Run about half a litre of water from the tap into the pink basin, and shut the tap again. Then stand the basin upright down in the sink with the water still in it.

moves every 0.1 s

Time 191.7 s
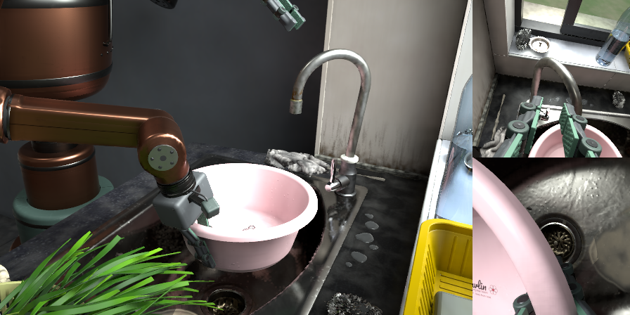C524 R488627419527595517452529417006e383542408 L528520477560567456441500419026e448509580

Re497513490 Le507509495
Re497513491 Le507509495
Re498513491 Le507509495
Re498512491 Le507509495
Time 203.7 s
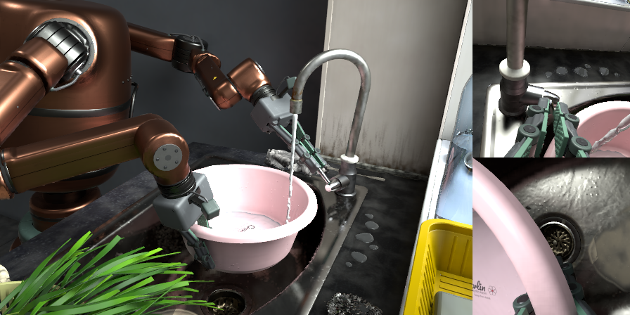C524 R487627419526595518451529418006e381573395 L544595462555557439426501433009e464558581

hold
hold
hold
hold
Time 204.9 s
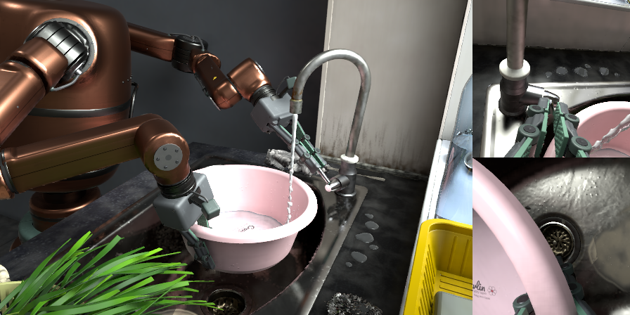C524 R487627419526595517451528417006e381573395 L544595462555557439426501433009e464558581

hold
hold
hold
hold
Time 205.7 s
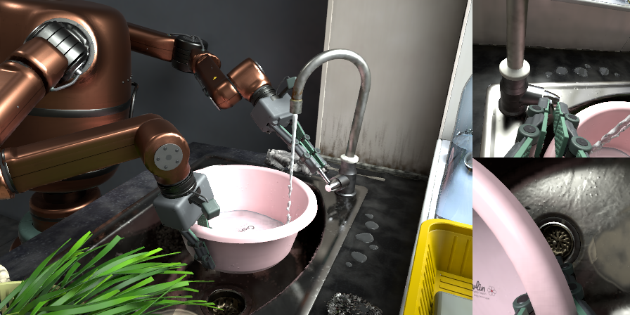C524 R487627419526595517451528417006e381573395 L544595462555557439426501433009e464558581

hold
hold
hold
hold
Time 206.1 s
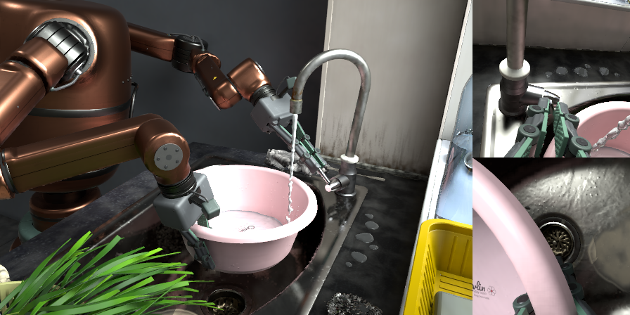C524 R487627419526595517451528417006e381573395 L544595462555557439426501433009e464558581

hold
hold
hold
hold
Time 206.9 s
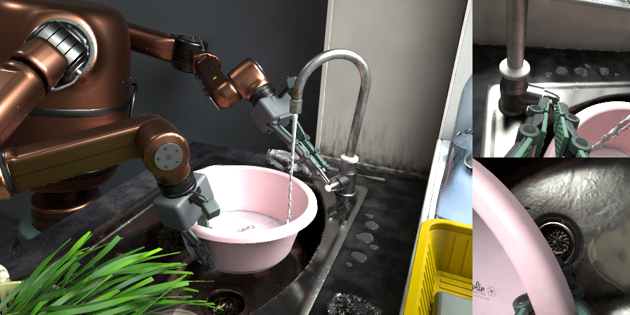C524 R487627419526595517451528417006e381573395 L544595462555557439426501433009e464558581

hold
R499498501
hold
hold
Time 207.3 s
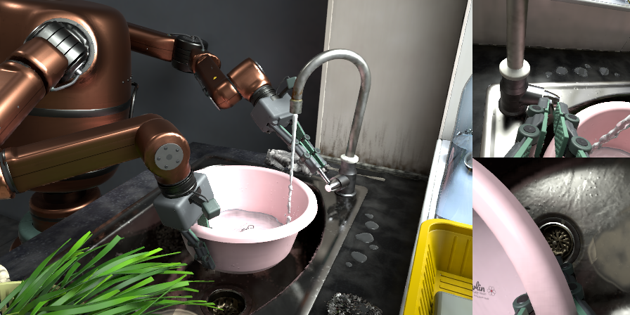C524 R487627419526595517451528417006e381573395 L544595462555557439426501433009e464558581

L499496498501501501500
L502492494502501502500
L507488489503501503500
L511487485503501503500
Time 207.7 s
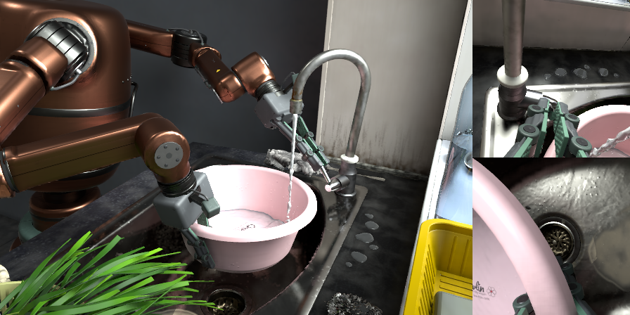C524 R487627419526595517451528417006e381573395 L546592460553561441425500434010e464554577

L513489483503500503500
L514493482502500503500
L511497485502500502500
L507500489501500501500
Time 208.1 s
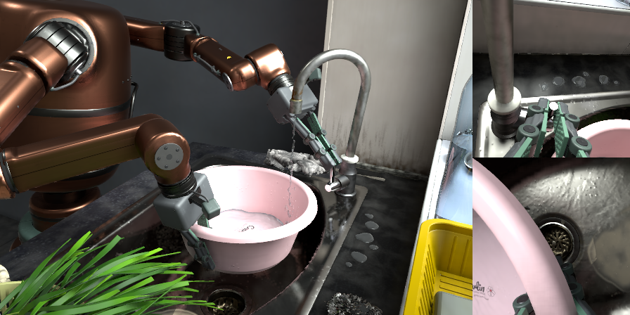C524 R487627419526595517451528417006e381573395 L551590455550565443425500434010e460546563

L502501493
L501501495
hold
hold
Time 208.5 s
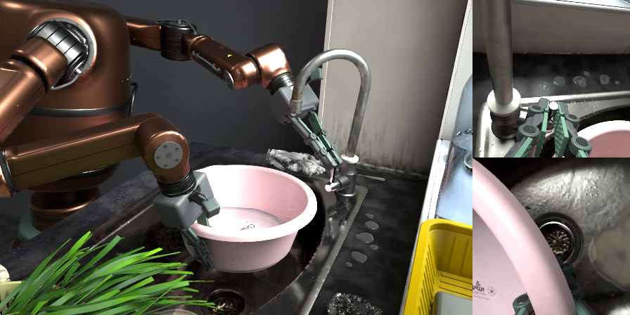C524 R487627419526595516451528417006e381573395 L551590455549566444425500434009e459545559

hold
L499501500500500500500
hold
hold
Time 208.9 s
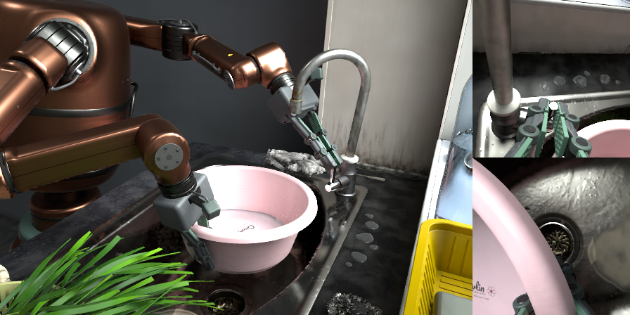C524 R487627419526595517451528417006e381573395 L551590455549567444425500434009e459545560

hold
L498500501
hold
L498499501500500500500
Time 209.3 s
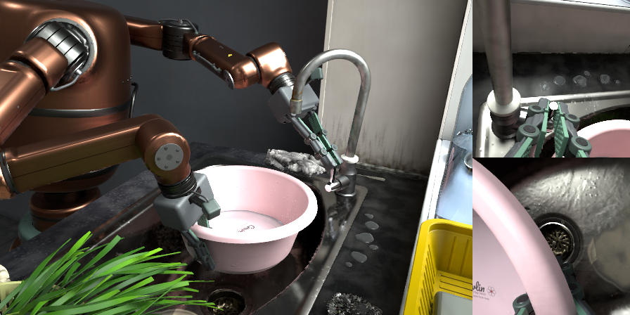C524 R487627419526595517451528417006e381573395 L551590455549567444425500434009e459545561

hold
hold
hold
hold
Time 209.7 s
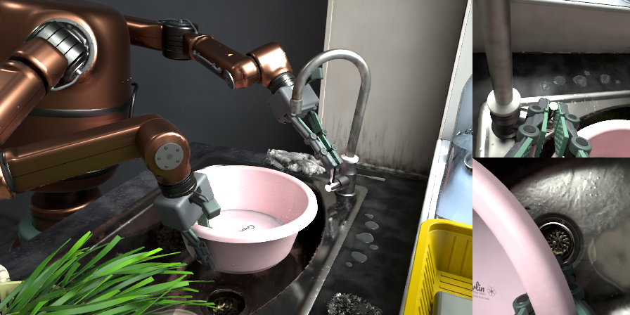C524 R487627419526595517451528417006e381573395 L551590455549567444425500434009e459545561

hold
hold
L498499502500500500517
hold
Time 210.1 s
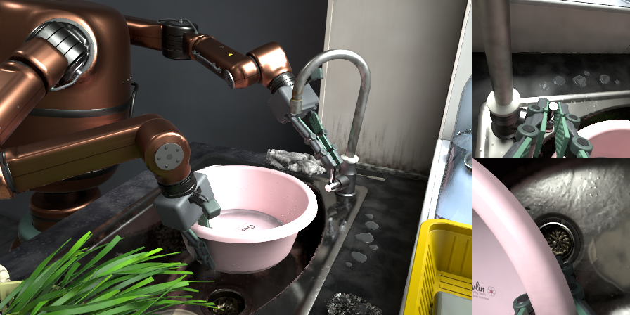C524 R487627419526595517451528417006e381573395 L551590455549567444425500434014e459545561

hold
L498500502
hold
hold
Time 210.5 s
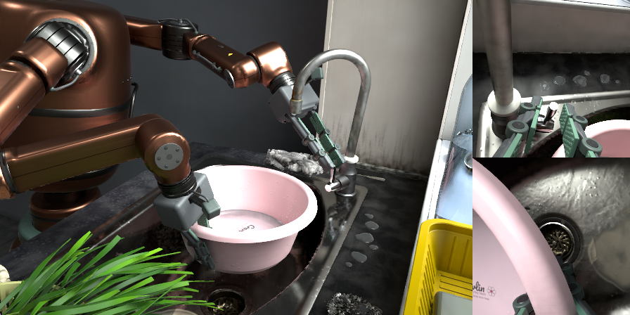C524 R487627419526595517451528417006e381573395 L551590455549567444425500434026e459544561

R499499499 L497499502499500499500
R498501497 L495495502498500498500
R496506493 L489489508
R494511488 L481480518499499500500
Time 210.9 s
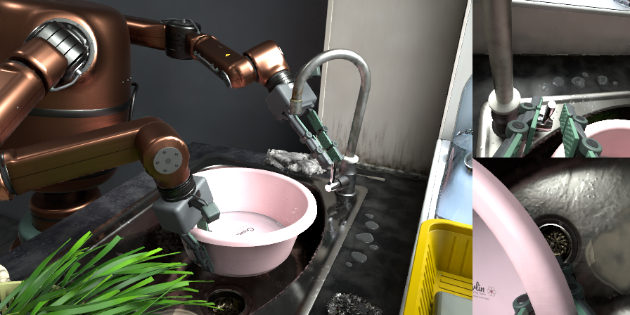C524 R487628418526595517451528417006e381573395 L550588455550566443425500434026e461545565

R494518486 L474475529502498503500
R495523488503501498500 L472473535507495508500
R496530492 L473475535512494512500
R497533495 L475478531514493514500
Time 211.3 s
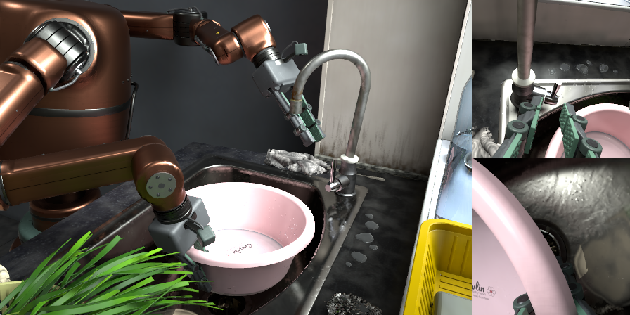C524 R486636413526595517451528418006e378576397 L542580466548572450429499430026e466538578

R498533498 L479482525512494512500
R499527500 L483487519509496510500
R499521502 L489491514506497507500
R499513502
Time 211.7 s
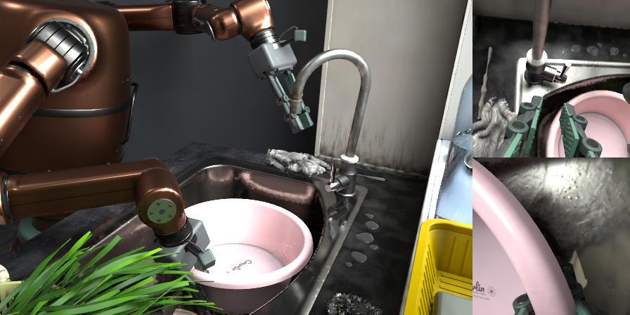C524 R486648413526595517451528418006e378581399 L536574474541583463433499425026e465530578

R498509501
R498507501 L497500500501500500500
R498506501 L498500500
R499503501
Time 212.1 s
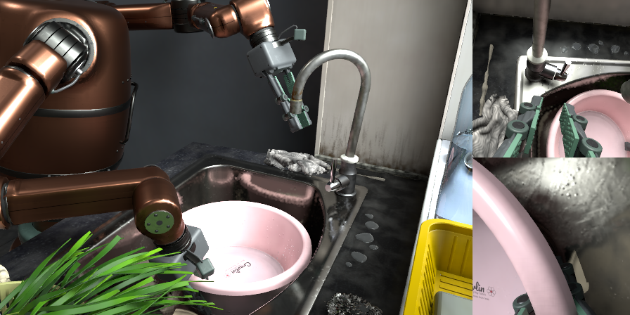C524 R485651413527594520451531418006e378582400 L535574474540584464433500425026e465529577

hold
hold
hold
R499498500502500499500
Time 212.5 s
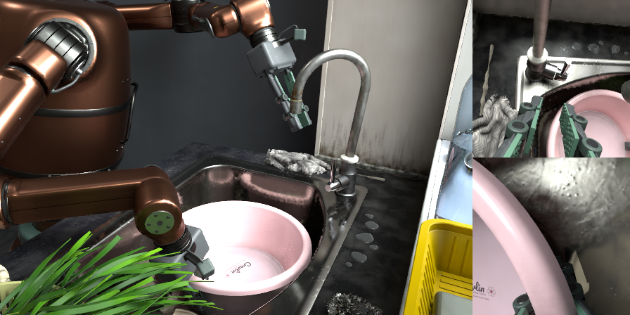C524 R485651413527594520451531418006e378583400 L536574474540584464433500425026e465529577

hold
hold
hold
R499500501500500500540
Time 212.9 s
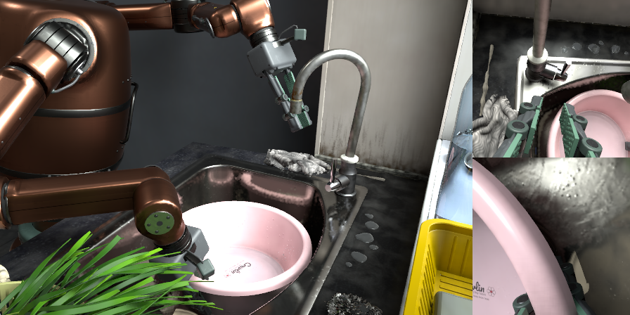C524 R485651413527594520451531418006e378582400 L536574474540584464433500425026e465529577

R499500501500500500540
R499501501500500500540
R499501501500500500540
R499501500500500500534
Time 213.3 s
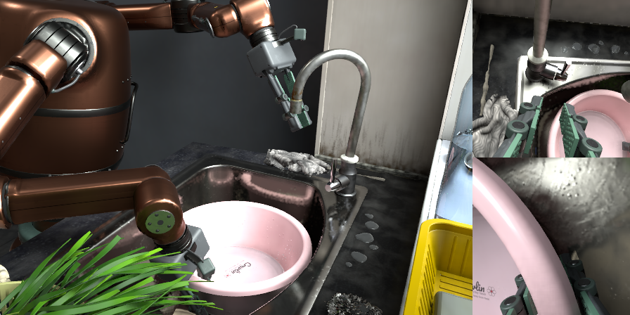C524 R486651413526594519451530418031e378582400 L536574474540584464433500425026e465529577

hold
hold
hold
R499500501
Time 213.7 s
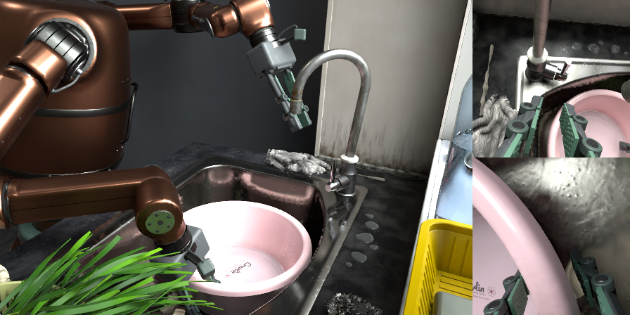C524 R485651413526594519451530418052e378582400 L536574474540584464433500425026e465529577

R498497500
R497493499499500500500
R494483497
R491472495499500499500
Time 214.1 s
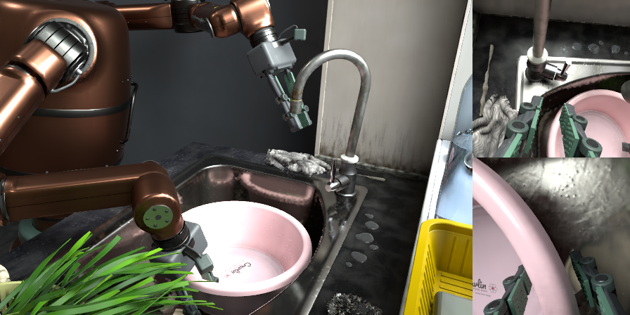C524 R484647412526595518451530418052e377581399 L536574474540584464433500425026e465529577

R488460493
R485452491
R485446491500500500500
R485443492
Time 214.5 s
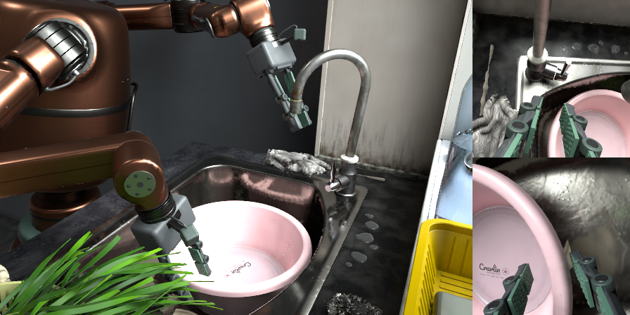C524 R480630409528594518451530418052e372573398 L536574474540584464433500425026e465529577

R488441494
R492440496
R496444498
R498451499
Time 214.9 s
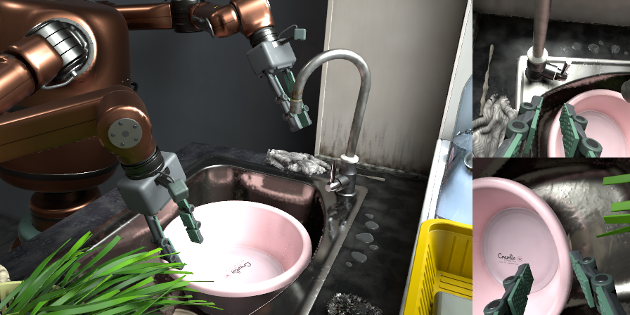C524 R477610407527595518451530418052e370565395 L536574474540584464433500425026e465529577

R499463500
R499474501
R499485501
hold
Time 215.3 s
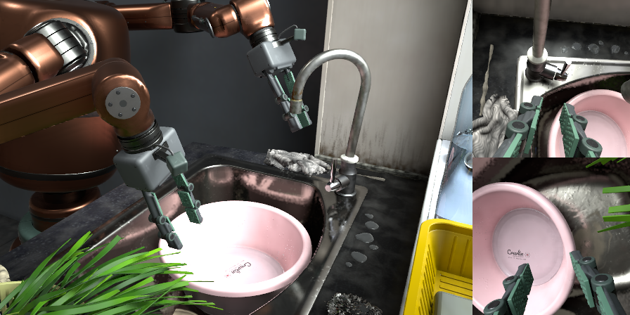C524 R477601407527595518451530418052e371560394 L536574474540584464433500425026e465529577

R499498501
hold
hold
hold
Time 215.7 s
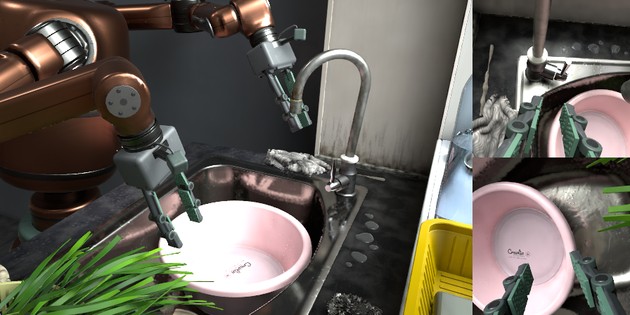C524 R477601407527595518451530418052e371560394 L536574474540584464433500425026e465529577

hold
hold
hold
hold
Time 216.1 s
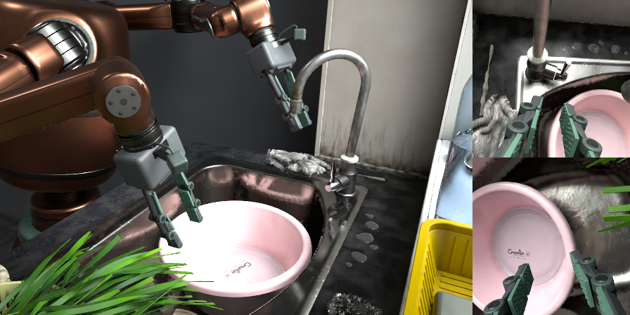C524 R477601407527595518451530418052e371560394 L536574474540584464433500425026e465529577

hold
hold
hold
hold
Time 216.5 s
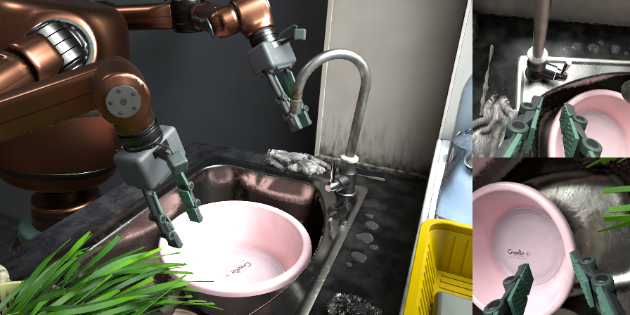C524 R477601407527595518451530418052e371560394 L536574474540584464433500425026e465529577

hold
hold
hold
hold
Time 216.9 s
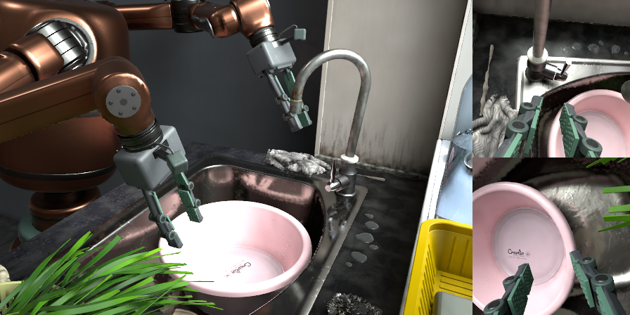C524 R477601407527595518451530418052e371560394 L536574474540584464433500425026e465529577

done
